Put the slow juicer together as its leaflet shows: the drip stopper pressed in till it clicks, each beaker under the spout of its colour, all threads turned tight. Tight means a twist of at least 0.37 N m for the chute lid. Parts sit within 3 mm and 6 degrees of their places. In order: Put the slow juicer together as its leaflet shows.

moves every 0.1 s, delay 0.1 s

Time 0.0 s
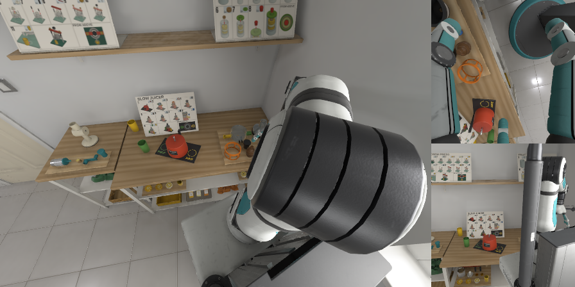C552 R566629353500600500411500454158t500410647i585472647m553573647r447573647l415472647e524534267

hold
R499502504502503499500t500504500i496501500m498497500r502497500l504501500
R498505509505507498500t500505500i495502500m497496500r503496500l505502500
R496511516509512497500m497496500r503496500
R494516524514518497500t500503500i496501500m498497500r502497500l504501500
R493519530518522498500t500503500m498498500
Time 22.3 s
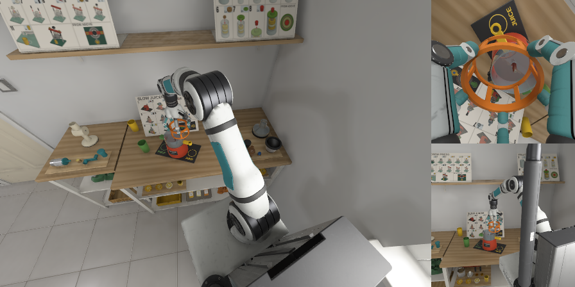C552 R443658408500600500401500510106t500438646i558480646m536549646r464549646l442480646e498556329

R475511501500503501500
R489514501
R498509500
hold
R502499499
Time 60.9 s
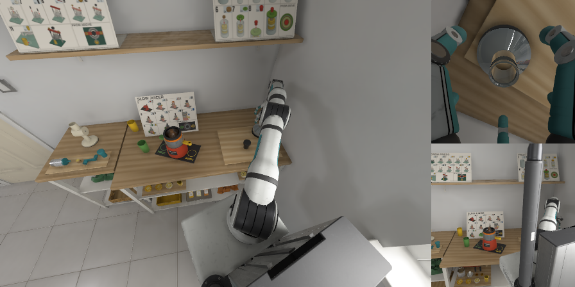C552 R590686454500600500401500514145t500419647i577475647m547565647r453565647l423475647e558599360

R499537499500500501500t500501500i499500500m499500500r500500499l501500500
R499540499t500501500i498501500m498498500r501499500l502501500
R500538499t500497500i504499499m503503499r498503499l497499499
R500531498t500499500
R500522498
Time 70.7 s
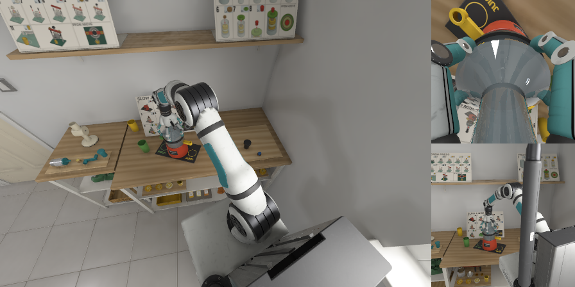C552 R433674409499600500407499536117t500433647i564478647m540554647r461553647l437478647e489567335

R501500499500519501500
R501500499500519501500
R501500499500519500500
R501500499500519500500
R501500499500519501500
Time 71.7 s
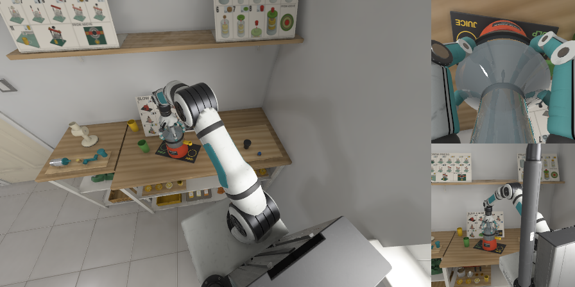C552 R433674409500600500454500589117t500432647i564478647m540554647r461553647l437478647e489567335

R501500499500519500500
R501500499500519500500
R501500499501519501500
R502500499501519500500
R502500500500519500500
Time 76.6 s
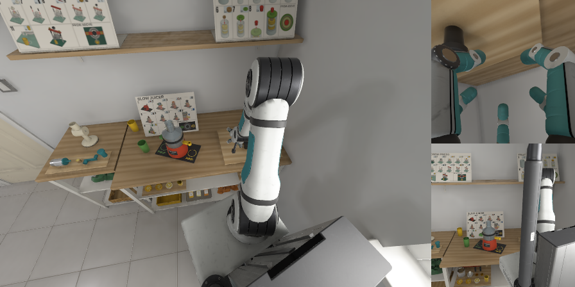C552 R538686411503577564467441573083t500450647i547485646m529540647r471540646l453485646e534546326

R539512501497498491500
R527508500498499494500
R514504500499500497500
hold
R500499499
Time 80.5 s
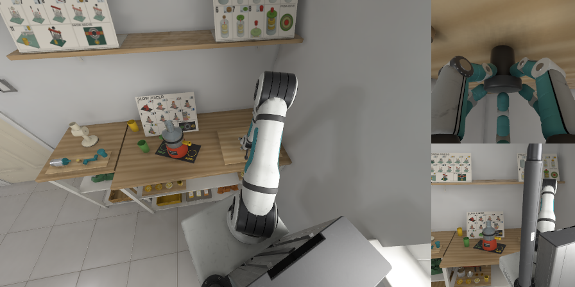C552 R557707415512579561455450574038t500472646i527492646m518526647r487518643l470490647e543562344

R497480499500499500500
R487471498500497500500i480504489m485478486r505494497
R475466498500495500500
R461466498500493500500
R452467498501491501500i480504490r505495498
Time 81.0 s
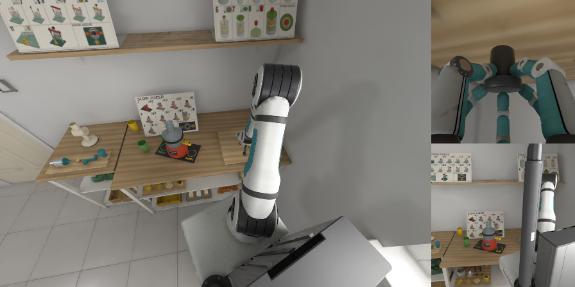C552 R549694414509579561450450571038t500472646i527492646m518526647r487518643l470490647e539553335

R449467497501490501500
R450466496501489501500
R451465497500489501500
R451464497500490502500i480503490r504496499l525507487
R451463497501490502500
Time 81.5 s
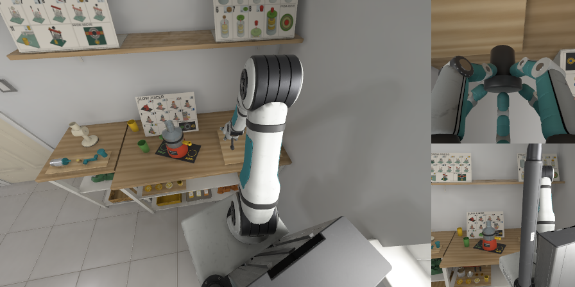C552 R521676413496578562439449560038t500472646i527492646m518526647r487518643l470490647e528542320

R452463497501490501500m485477485r504497499
R452463498500490501500
R450463498500490501500
R448465497500490501500
R446467496500490501500l526506486
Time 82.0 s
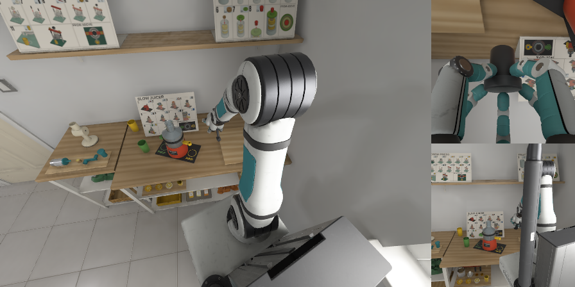C552 R494656412484578561429448548038t500472646i527492646m519525647r488518643l470491647e524536304

R445470496500489501500
R444472497500489501500
R444475497500489501500
R443477497501489500500
R443480497501489500500
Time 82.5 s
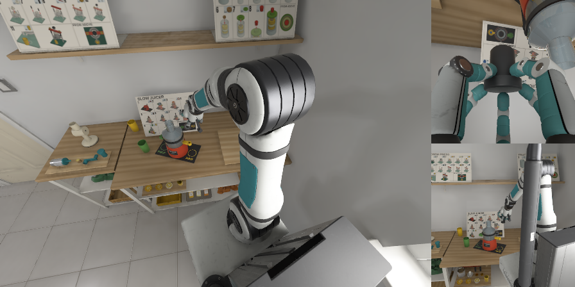C552 R464641410472578556422447533038t500472646i527492646m519525647r488518643l470490647e521535299

R444482497500489500500
R448485497500489500500i479502490m484477484l526505486
R455491497501491500500
R471502498501494500500
R487511499
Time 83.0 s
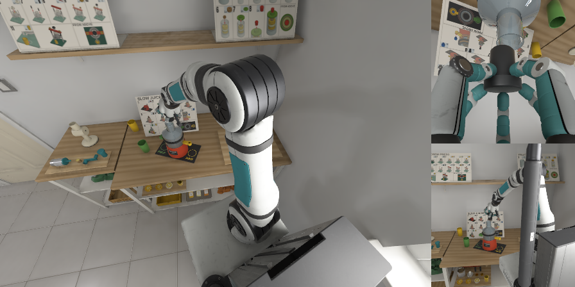C552 R435634408463577551416448517038t500472646i527491646m519525647r487517643l470490647e514537303

R497509500500499501500
hold
R502499499
hold
hold
hold
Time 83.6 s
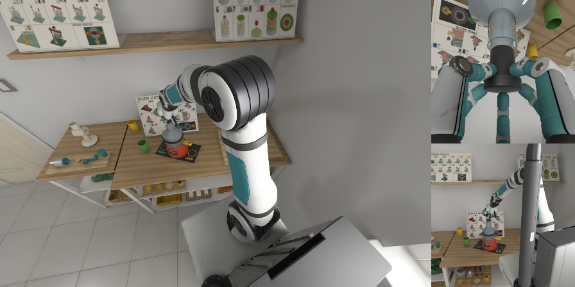C552 R433637408462577551416448516038t500472646i527491646m519525647r487517643l470490647e511539305

R502499500
R503499500
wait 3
R501500499
R501501499501499500500
R501502499501498499500
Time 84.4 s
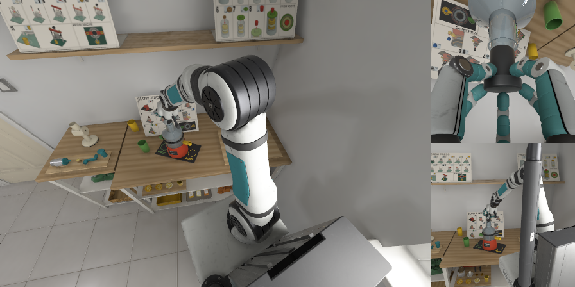C552 R433638408462577551416448516038t500472646i527491646m519525647r487517643l470490647e511539305

R501503499
R501504499
R502504499t500515493i478502489r503498500l527505485
R502504500
R502504500
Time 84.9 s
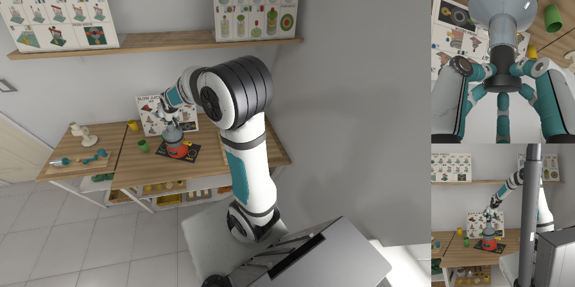C552 R433640408462577551415449514038t500472646i527491646m519525647r487517643l470490647e510539306

R501504499
R501504499
R501504500
R502504500
R502504499
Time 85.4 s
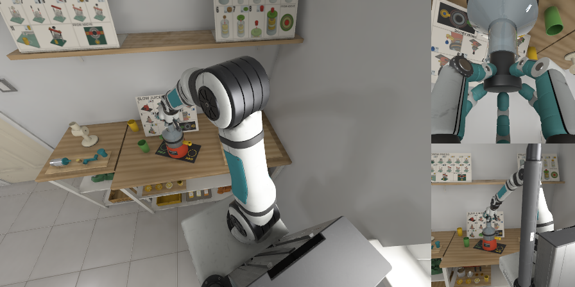C552 R433643408462577551415449514038t500472646i527491646m519525647r487517643l470490647e510540307

R502504499
R501504500
R501504500
R501503500
R502504499
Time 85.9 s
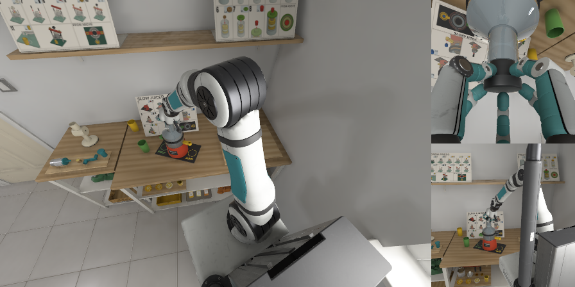C552 R433646408462577551415449514038t500472646i527491646m519525647r487517643l470490647e509540309

R502503499
hold
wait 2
Rt500508497i488501495m491488493r501499500l514503494
Rt500501500i499500500m500499500r500499500l501500500
Rt500499500i501500500m501500500r500501500l499500500
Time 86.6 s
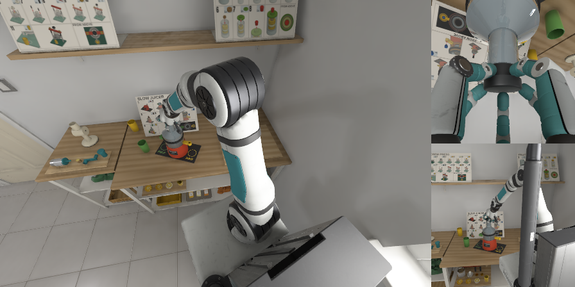C552 R433647408462577551415449514038t500471646i527491646m519525647r487517643l469490647e508541309

Rm501500500r499501500
Rt500499500i501499500m500500499r499501500
Ri501499499m500500499r499502500l499499499
Rt500494500i505498500m502503500r497505501l496498500
Rt500489500i509497500m504507499r492511502l492497499
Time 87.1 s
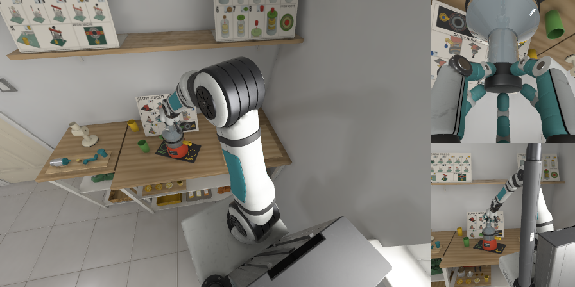C552 R433647408462577551415449514042t500470646i529491646m521527647r486519643l467489647e508541309

Rt500483500i511496501m505508499r490513503l491497500
R502497499t500483501i512496501m505508500r490513503l491497500
R504490496t500493500l495499500
R509483491t500502501i498501500m499498500r501499501l502501500
R519480487501501500500t500508500i491503500m495494500r505493500l507503500
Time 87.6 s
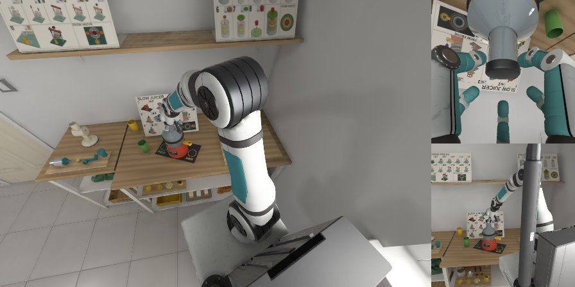C552 R434645407462577551415449514075t500452646i543486647m526537647r475535647l457486647e509540308

R529483487502501500500t500511500i488504500m493491500r507491500l510504500
R541499491503501498500t500511500i490503500m493490500r503496500l511504500
R550516496504502497500t500510500i495502500m497495500r503496500l505501500
R555525498504503496500t500504500i497501500m497496500l505501500
R556526498504503496500i497501499m498497499r502497499l503501499
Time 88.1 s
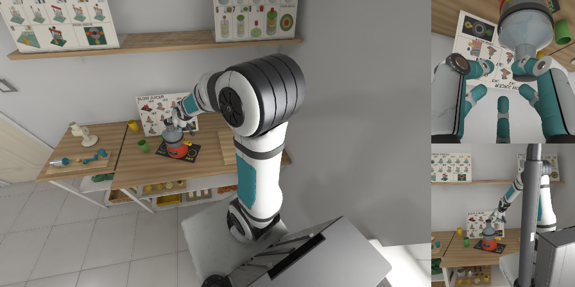C552 R454645402465575556414450514048t500468647i530490647m519526647r481526647l468490647e518535299

R557525497504503496500t500506497i489503496m493491496r506491496l510503496
R558525498504503495500t500501500i499500500m499499500r500499500l501500500
R558525499504504494500t500505499i494502498m496495498r504495498l506502498
R558525499503504494500t500498502i505499502m503504502r498504502l497499502
R558525498503504493500t500499501
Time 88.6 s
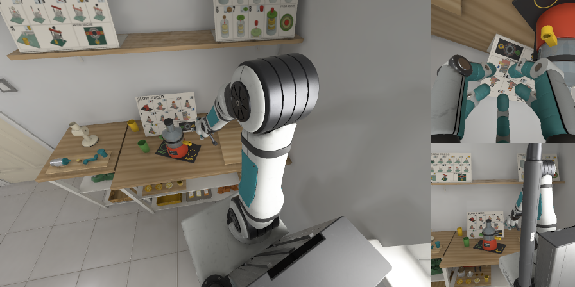C552 R484659401476574563411457516036t500472646i524492645m514520645r485520645l475492645e522535300

R558526498503504492500
R557525498501505491500
R556525498500505491500
R556525499498504491500
R557525499495504491500
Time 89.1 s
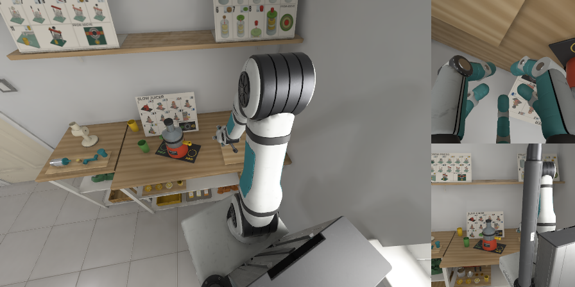C552 R515673401491575566407470521044t500470647i528491647m517524647r483524647l472491646e526537308

R556525499492504492500
R556525499490504492500
R556525499489504493500
R556524499487504494500
R556524499486503496500
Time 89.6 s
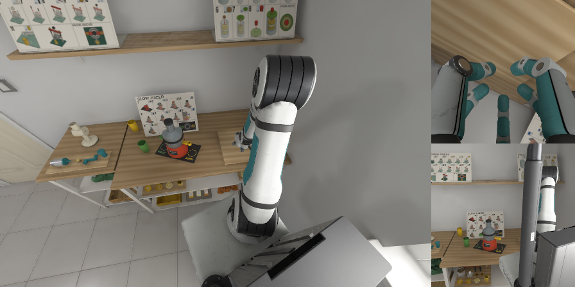C552 R545688400506585553405488530044t500470647i528491647m517524647r483524647l472491646e535543320

R556524499486503497500
R551522499487502498500
R545518499488501500500
R539513499490501501500
R530510499492501501500
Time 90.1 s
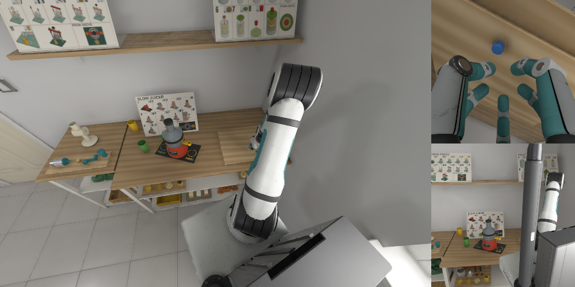C552 R572700399510595530406498535044t500470647i528491647m517524647r483524647l472491647e547552331

R518507498495500500500
R507503499498500500500
R501500499
hold
hold
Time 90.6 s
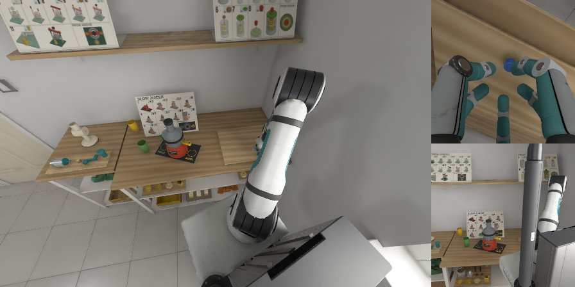C552 R578703399509597524406500535044t500470647i528491647m517524647r483524647l472491647e553556334

hold
hold
R498499499
hold
hold
hold
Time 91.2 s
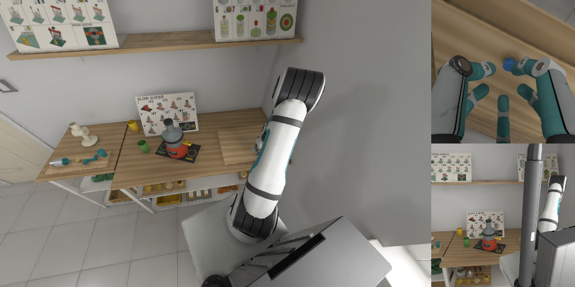C552 R578703399509597524406500535044t500470647i528491647m517524647r483524647l472491647e552556334

R499505499t500504500i496501500m498497500r502497500l503501500
R499513499500499499500t500505500i495501500m497495500r503495500l504502500
R499519499t500505500i495501500l505502500
R499522500500499500500t500503499i495501498m497496498r502496498l504501498
R500520499t500508497i489504495m493491495r507491495l511503495
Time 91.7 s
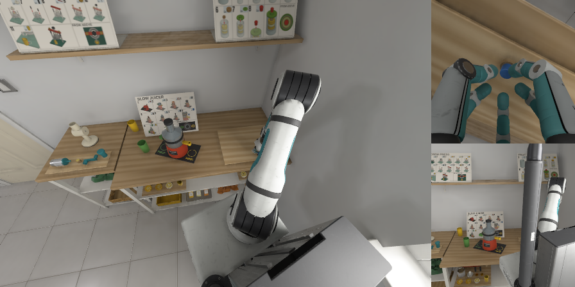C552 R577710399510597524406501534034t500475647i524492647m515520647r485520647l476492647e553559338

R500515499t500501500i500501500m499500500r500499500l501500500
R500507499t500498501i503499502m501502502r499502502
hold
R500499499i502499501
Rt500501500i499500500m499499500r501499500l500500501
Rt500505500i495502500m497496500r503496500l504501501
